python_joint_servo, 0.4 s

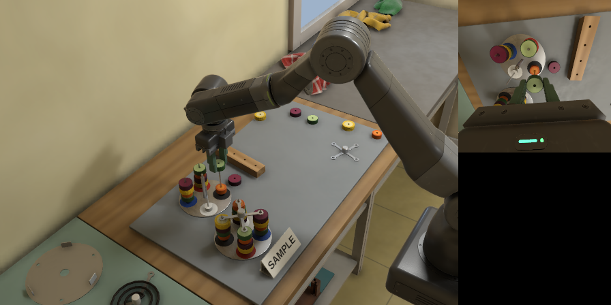R joints -17 51 62 0 67 17, 670 115 128, 0 0 -100, 0 -100 0, 34. Torso joints 449. Base. Camera -3 862 983, 50 -59 -63, -79 -60 -6
arm.servo_j([-0.292, 0.895, 1.083, 0.000, 1.161, 0.290])
arm.gripper.move(0.034)
torso.move(0.449)
base.move(0.000, 0.000, 0.000)

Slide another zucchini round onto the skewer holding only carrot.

arm.servo_j([-0.292, 0.918, 1.099, 0.000, 1.123, 0.290])
arm.gripper.move(0.033)
